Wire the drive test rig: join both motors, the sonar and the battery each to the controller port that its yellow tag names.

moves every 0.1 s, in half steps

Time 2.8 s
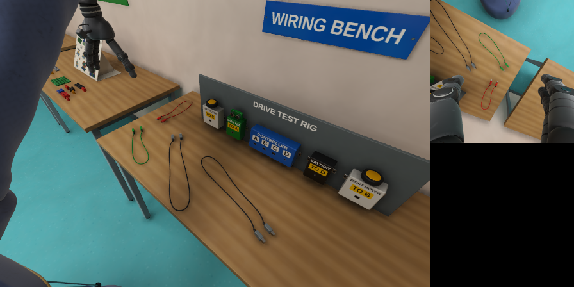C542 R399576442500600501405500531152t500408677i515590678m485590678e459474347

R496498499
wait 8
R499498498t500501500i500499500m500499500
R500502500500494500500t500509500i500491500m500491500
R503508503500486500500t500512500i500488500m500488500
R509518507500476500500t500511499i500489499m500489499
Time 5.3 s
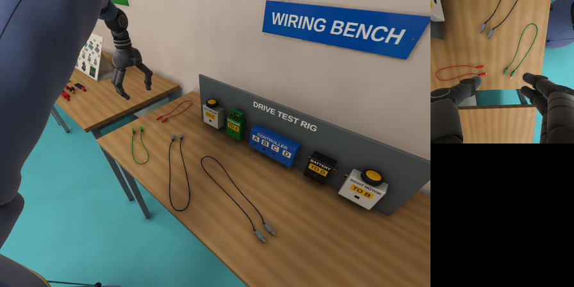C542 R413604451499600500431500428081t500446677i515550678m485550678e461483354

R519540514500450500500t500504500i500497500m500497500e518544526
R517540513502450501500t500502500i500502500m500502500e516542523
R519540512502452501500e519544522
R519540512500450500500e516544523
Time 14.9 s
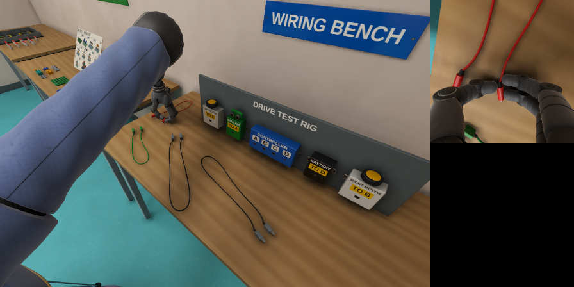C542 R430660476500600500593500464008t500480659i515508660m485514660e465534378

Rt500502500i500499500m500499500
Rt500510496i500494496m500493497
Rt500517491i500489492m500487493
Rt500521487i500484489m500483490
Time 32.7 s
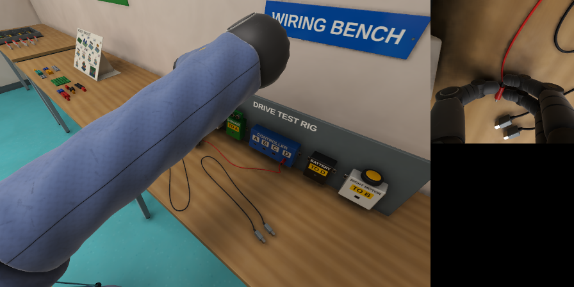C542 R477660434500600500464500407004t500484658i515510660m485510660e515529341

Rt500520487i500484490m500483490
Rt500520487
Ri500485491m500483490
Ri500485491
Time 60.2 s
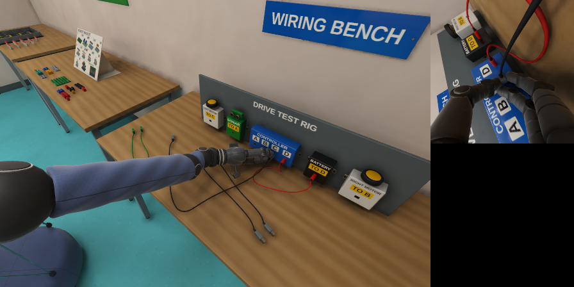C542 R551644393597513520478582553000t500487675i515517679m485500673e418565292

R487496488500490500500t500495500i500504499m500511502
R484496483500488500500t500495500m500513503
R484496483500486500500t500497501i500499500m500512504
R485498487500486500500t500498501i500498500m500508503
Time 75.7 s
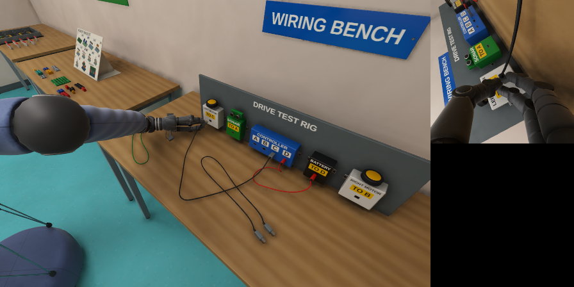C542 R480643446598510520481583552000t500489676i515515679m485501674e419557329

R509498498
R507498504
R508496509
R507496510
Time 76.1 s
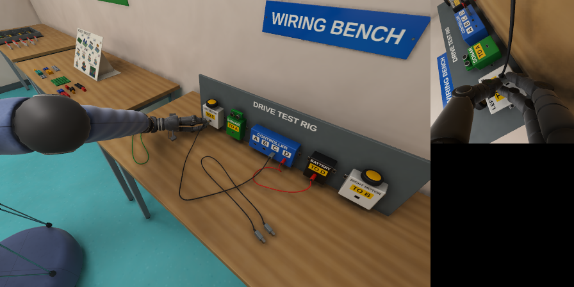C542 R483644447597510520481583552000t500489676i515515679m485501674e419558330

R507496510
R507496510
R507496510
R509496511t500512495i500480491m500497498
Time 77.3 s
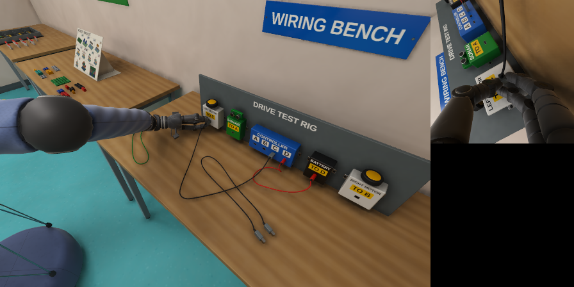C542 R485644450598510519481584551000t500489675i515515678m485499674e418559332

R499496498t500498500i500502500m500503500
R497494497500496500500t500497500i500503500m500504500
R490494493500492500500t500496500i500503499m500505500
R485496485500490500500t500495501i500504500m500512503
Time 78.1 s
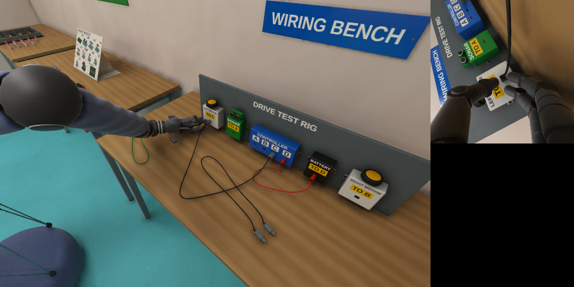C542 R482644447594510532475584549013t500482676i515519678m485515677e418544334

Rt500499500m500502501e501494498
R499498498500498500500
hold
hold
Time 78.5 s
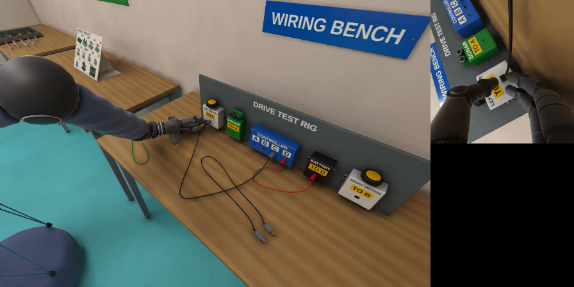C542 R482644446593510535473584548014t500481676i515518678m485517678e417542334

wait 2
R496496499
hold
R496494501
R496494501
hold
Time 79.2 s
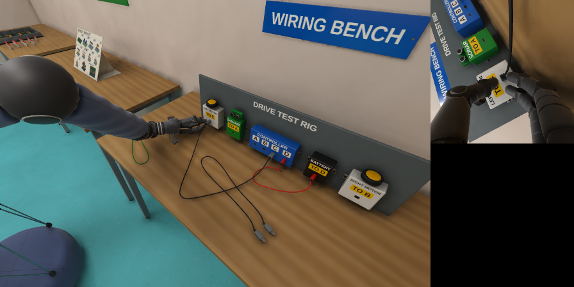C542 R481644446593510535473584548014t500481676i515518678m485517678e418542334

hold
Rt500511498i500488497m500505500
hold
hold
Rm500502500
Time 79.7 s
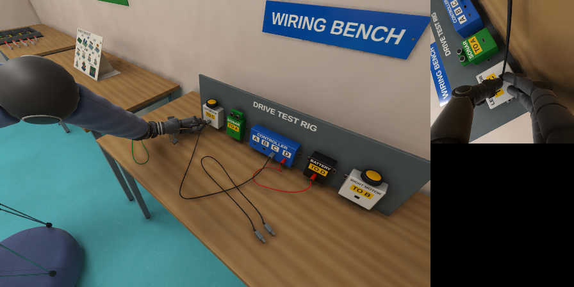C542 R481644447593510535473584548002t500491675i515510676m485521678e418542334

hold
hold
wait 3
R501496502
R505496506
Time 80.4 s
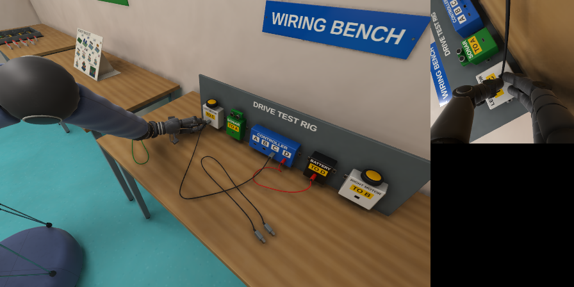C542 R482644447593510535473584548001t500492674i515508676m485522678e418542334

R507496510e502522499
R511494512t500501500e504526493
R517496513i500495499e504526495
R520498516t500502501i500493498e502524501
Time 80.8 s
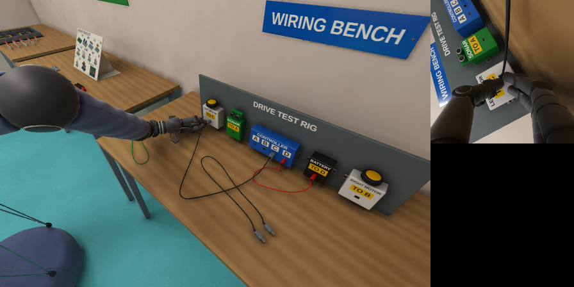C542 R482644447594510534473584548001t500492674i515509676m485522678e418545332

R519498520t500502503i500490497e502524501
R517498521i500487496e502524501
R516496515t500501503i500484494e501520498
R519494512t500500503i500482492e502512499
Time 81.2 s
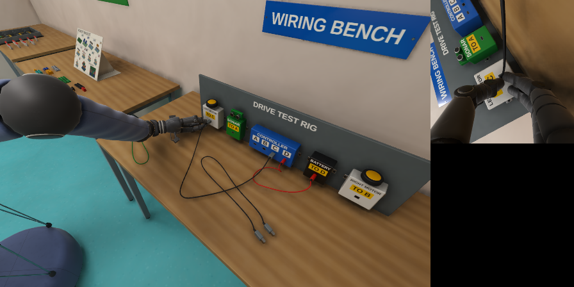C542 R482644449594510534473584548000t500493675i515509677m485522678e418549331

Re499510502
hold
hold
hold
Rt500486501i500510501m500495500
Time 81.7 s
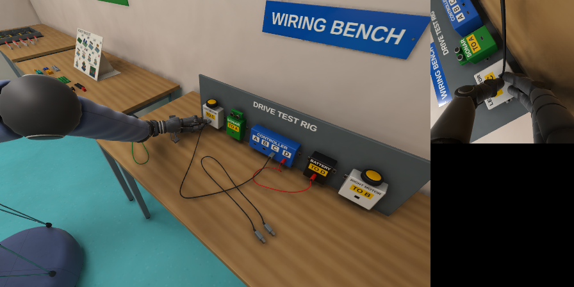C542 R482644449593510534473584548000t500493676i515509677m485522678e418549331

Rt500483501i500512501e499516498
R518494509t500482501i500513501m500496500e503520490
R506492502i500513503e500512492
R492488491t500501500i500502501e500506492
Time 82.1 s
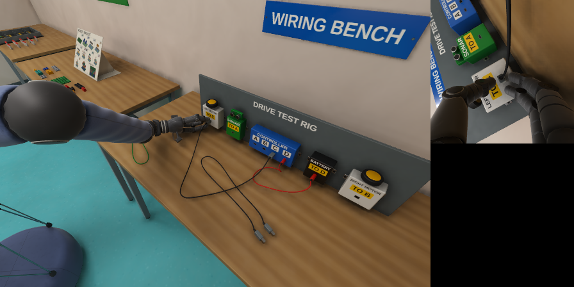C542 R484644450593511535473584548022t500475676i515522678m485516677e419551330

R484490491t500505500i500497500m500503501e503512490
R474492490e501514490
R465496490502502501500i500497500m500501500e500516492
R470494481505508504500
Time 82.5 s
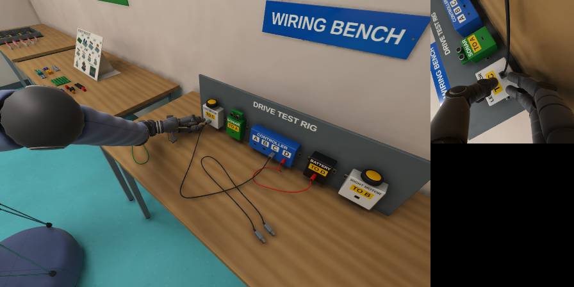C542 R479643447594511533473583549016t500480676i515519678m485518678e419552327

R481490472507514506500i500499500
R496490462507520510500
R511490455509522511500
R518490451511522512500
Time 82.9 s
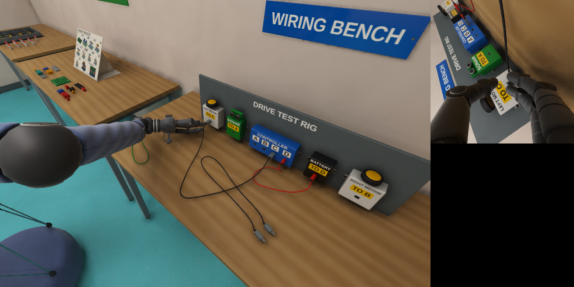C542 R480642438597517520474577558015t500480676i515518678m485518678e419563315

R518488457511522512500
R517490461510520509500
R519490464509518507500e490554468
R518488466510518507500e489554474
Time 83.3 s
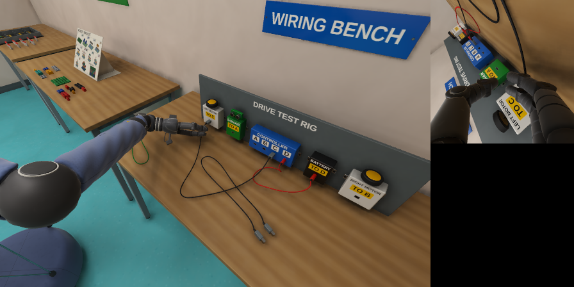C542 R484641429597524507478571567015t500480676i515518678m485518678e417578304

R519488464510520507500
R517492461510520507500
R520492460512520508500
R522490460513520506500
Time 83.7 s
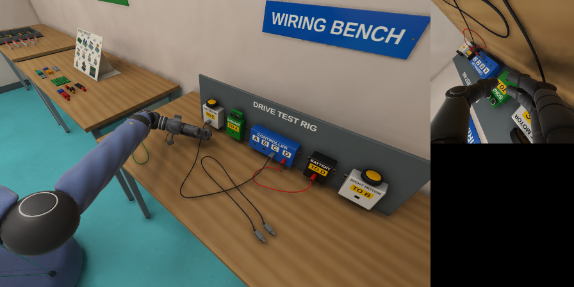C542 R489640420595530494484563576015t500480676i515518678m485518678e413592297

R523490455513522506500
R525488449515526506500
R529490444519528507500
R535490437521534506500
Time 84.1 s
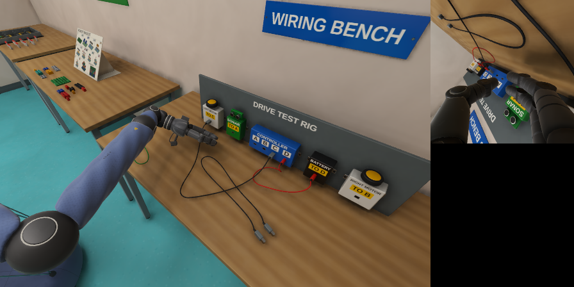C542 R496640408590538480496552585015t500480676i515518678m485518678e408606294

R540490426524538505500
R542490420526540505500e476552505
R542492418526540503500e479546508
R541492422527540501500e486530506
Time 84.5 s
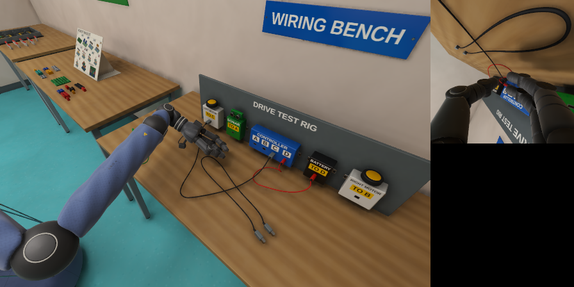C542 R505640389580548463521535591015t500480676i515518678m485518678e403618294

R543492423528540498500e492518506
R541492422526540495500
R542492420526538495500
R542494420527538493500
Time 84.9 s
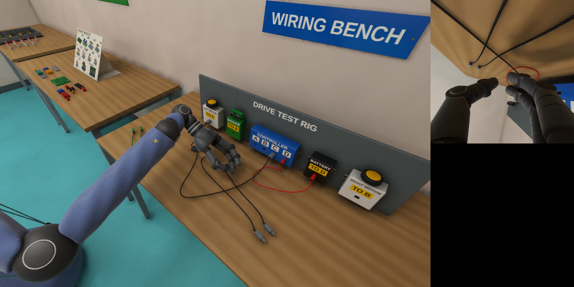C542 R515640371568556452548515586015t500480676i515518678m485518678e401621294

R542496420526540491500
R542496420524540488500
R542498418524538488500
R542500418523538486500
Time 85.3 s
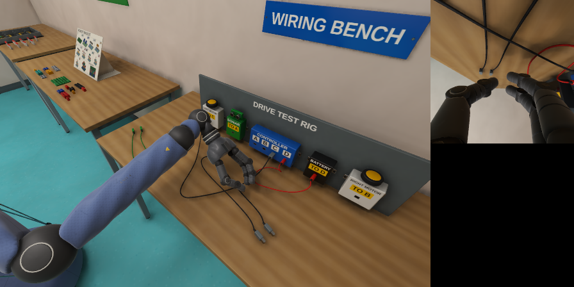C542 R525641353557562445572495569015t500480676i515518678m485518678e401621293

R542500418521540483500
R542500418520538483500
R540500420520536481500
R535500429518534482500
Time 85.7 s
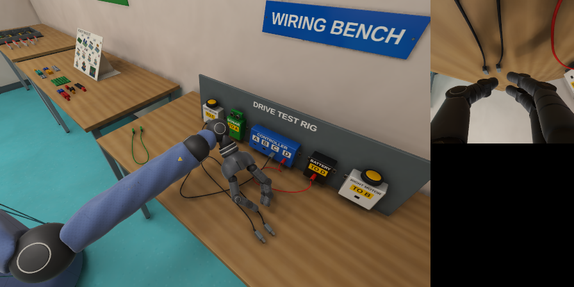C542 R533642337548564440586478546015t500480676i515518678m485518678e403618293

R529500442513528483500
R520500460508520488500
R512498474504512493500
R503494488
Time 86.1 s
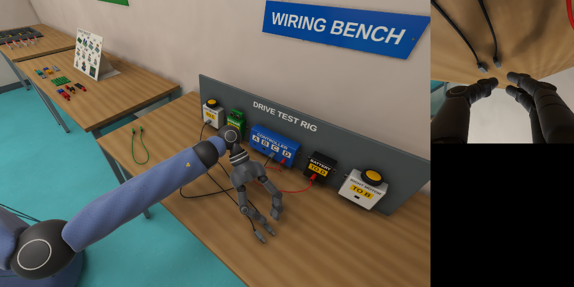C542 R538643327543564437590468529015t500480676i515518678m485518678e404615294

R499494498501500498500
R496494499501500498500
hold
R498498499
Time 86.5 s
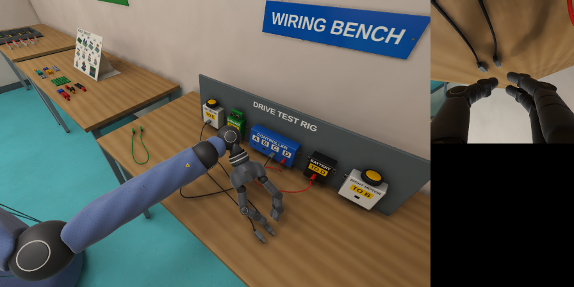C542 R538643327544564437590467529015t500480676i515518678m485518678e404615293

R499512498
R497526495500502500500
R498532493
R497530495
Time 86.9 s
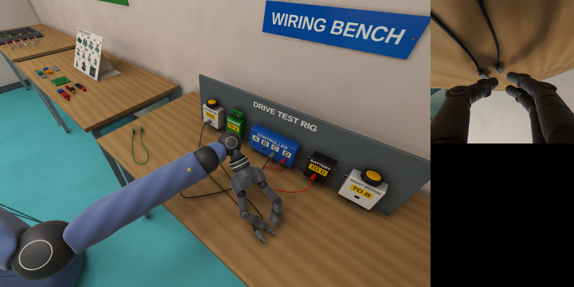C542 R539649326543564437590467528015t500480676i515518678m485518678e403617294

R496524499
R496520499
R498516499
R498514499
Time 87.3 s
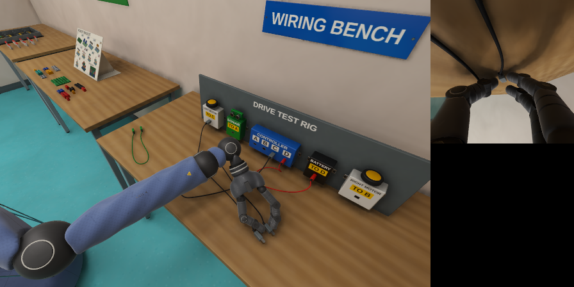C542 R539655326543564437590467528015t500481676i515518678m485518678e402619295

R498506499
hold
Rt500499501
hold
Rt500502501i500495500m500495500
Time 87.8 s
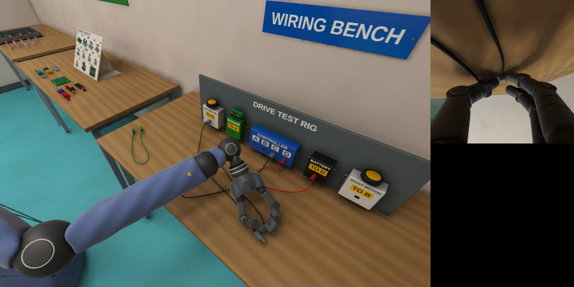C542 R539655326543564437590467528013t500482676i515518678m485518678e402619295

Rt500503501
Rt500503501i500495500m500495500
Rt500504501i500494500m500495500
Rt500499500i500499499m500495500
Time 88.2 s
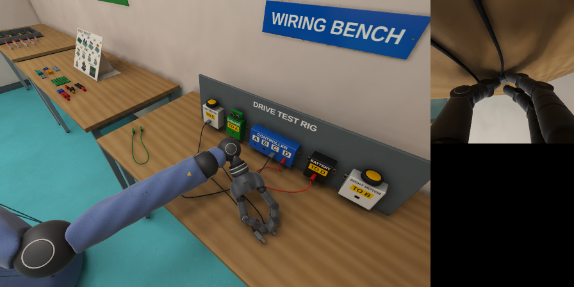C542 R539655326543564437590467528006t500485677i515515679m485513678e402619295

Ri500499499m500495500
Rt500503499i500496499m500499500
R496500499t500515494i500487495m500492495
Rt500526487i500478491m500483491
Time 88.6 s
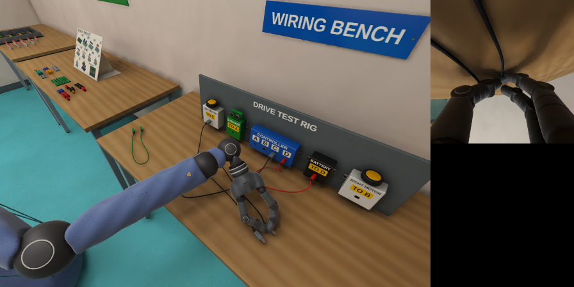C542 R539655326544564437590467528001t500488676i515515679m485507677e402619295

R496500499500502500500t500530482i500471486m500479488
Rt500527485i500469486m500484492
R498500499i500469485
Rt500525486m500487493
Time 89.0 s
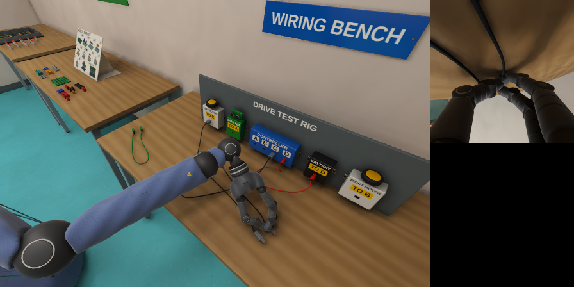C542 R539655326543564437590466527000t500491674i515516679m485500674e402619295

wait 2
R498494499
R498486499499498502500
R496472505497494503500
R494458513496490505500t500520489i500473487m500491495
